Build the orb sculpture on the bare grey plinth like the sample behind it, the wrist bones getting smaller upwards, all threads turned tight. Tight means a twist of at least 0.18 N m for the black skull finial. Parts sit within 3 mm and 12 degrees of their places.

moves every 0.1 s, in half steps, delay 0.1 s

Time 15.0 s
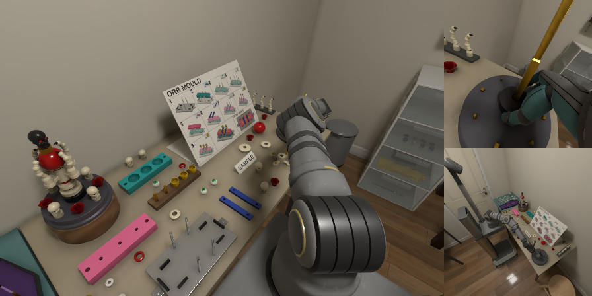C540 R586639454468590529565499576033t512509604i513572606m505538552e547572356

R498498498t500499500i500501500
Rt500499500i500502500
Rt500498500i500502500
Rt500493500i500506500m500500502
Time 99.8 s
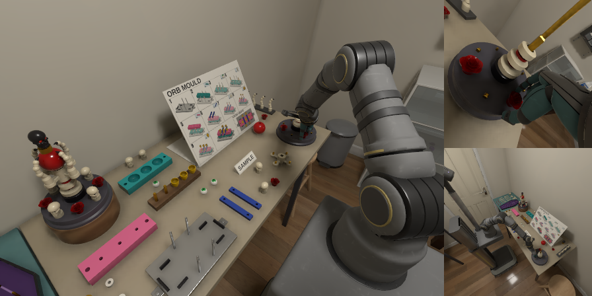C540 R589640438500600500566500575028t513512604i513569605m506536562e571540359

R477418471480478515500
R466412451469460521500
R452412439463444524500
R445424430463434520500
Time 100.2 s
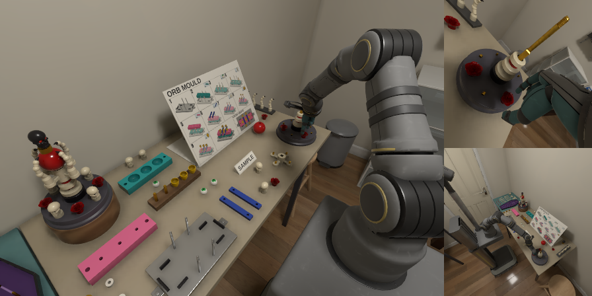C540 R586629435495600492559509580028t513512604i513567605m506536562e578532353

R440438428466426515500
R440456426473422510500
R440470426481418507500e540478459
R442482428488418504500e535480462
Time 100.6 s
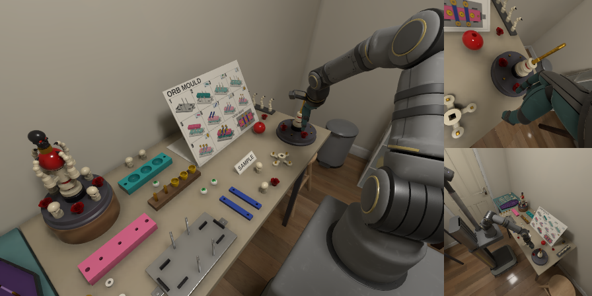C540 R578619423493596472525529592028t513512604i513567605m506536562e587526345

R445490430494416501500
R445498430496418501500
R444502428500418502500
R444510428503418504500
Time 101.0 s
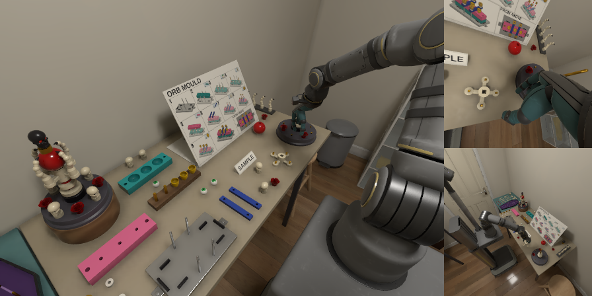C540 R569617411507594467483534593028t513512604i513567605m506536562e592522339

R444518424507418505500
R443532422512420510500
R443546420517422516500
R445562417522426523500
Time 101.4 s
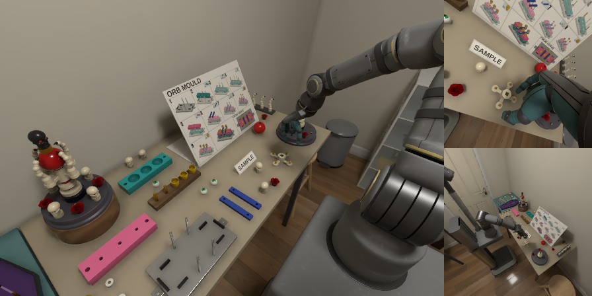C540 R561619400518595475444530577028t513512604i513567605m506536562e596521335

R447576419525432531500
R455578428523444533500
R463568443519458531500
R474548462514474524500
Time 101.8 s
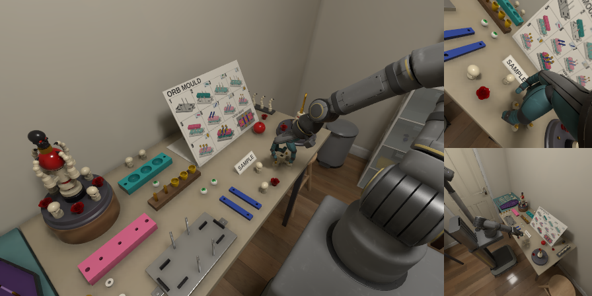C540 R553630388511599493416513553028t513512604i513567605m506536562e607527335

R484528478508486515500
hold
hold
hold
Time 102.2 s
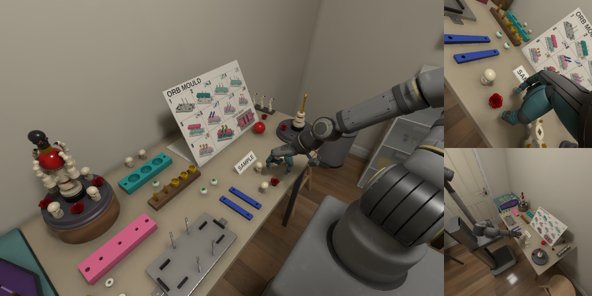C540 R549636383500600500410500543028t513512604i513567605m506536562e616535337

hold
R497512490
R493524481
R492542475
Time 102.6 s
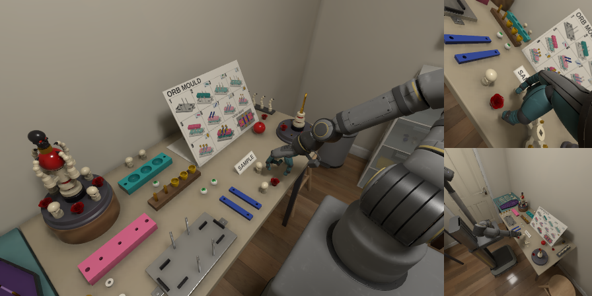C540 R549637382500600500410500543028t513512604i513567605m506536562e616535337

R493550479
R496552486
R497546494
R500530498
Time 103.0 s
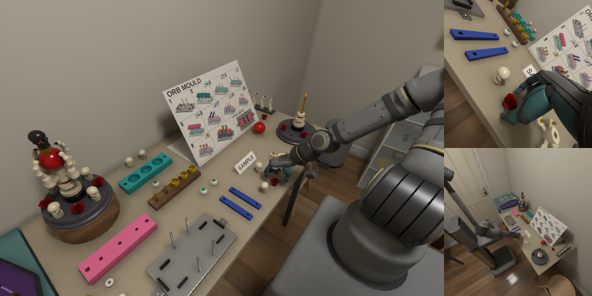C540 R548645379500600500410500543028t513512604i513567605m506536562e614537341

hold
R500506500
hold
R498500500
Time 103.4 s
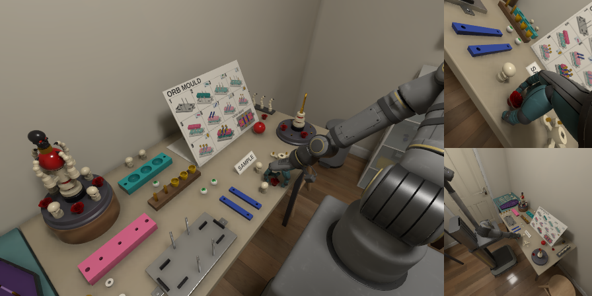C540 R548648379500600500410500543028t513512604i513567605m506536562e613539344

hold
Rt500505500i500495500
Rt500511500i500489500
Rt500511500i500488500
Rt500510500i500489500
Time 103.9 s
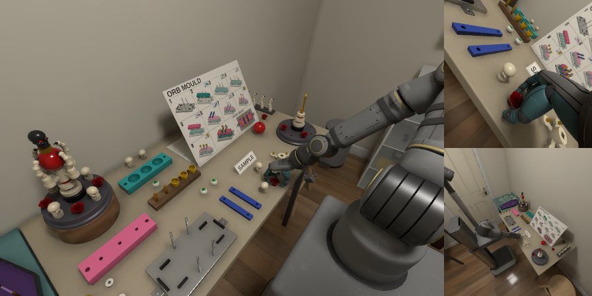C540 R548647379500600500410500543022t513515604i513563605m506536562e613539344

Rt499510500i500490500
Rt500505500i500499500
Rt500501499i501497499
Rt501506497i501493497m500500498
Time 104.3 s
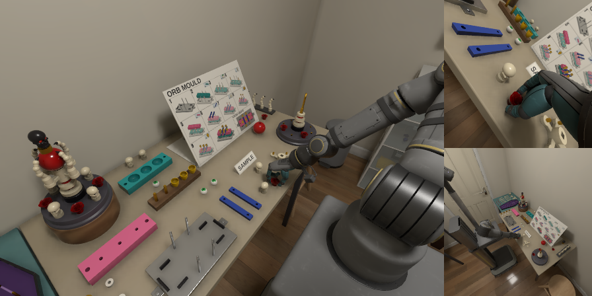C540 R548647379500600500410500543010t513523605i513555606m506536562e613538344

Rt501508497i501489496m500500497
Ri501491498
R500488502t501508498i501493498m500500497
R501464504m500500497
